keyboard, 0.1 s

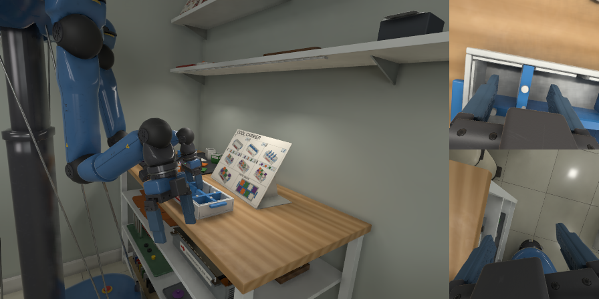R -94 306 537, 26 95 -16, -51 0 -86, 94. L -107 387 1064, 20 97 15, 58 1 -82, 76. Base. Camera 1232, 1 20 98, 100 -6 0

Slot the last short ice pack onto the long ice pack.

L> r3 z2
